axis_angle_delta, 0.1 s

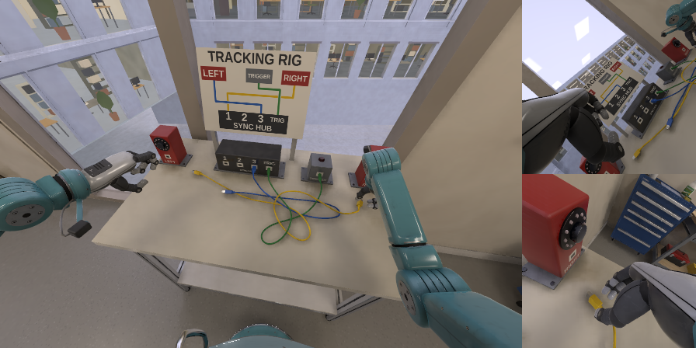R 506 -358 51, 27 20 -94, -28 -92 -28, 28, tips 15 26 124, 24 68 125, 6 68 125. L 467 291 218, 52 -24 -82, -66 50 -56, 16, tips 17 -25 107, 17 -68 108, 6 -43 74. Base. Head 0 46. Camera 130 0 571, 70 0 -72, 0 -100 0

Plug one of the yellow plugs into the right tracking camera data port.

right position: 0.3 -0.1 -0.5; rotation: 0.15 0.44 -0.88 3.4; gripper: 2.8; thumb: 0.0 0.0 0.0; index: 0.0 0.0 0.0; middle: 0.0 -0.1 0.0
left position: 0.0 0.0 0.0; gripper: 1.6; thumb: 0.0 0.0 0.0; index: 0.0 0.0 0.0; middle: 0.0 0.0 -0.1
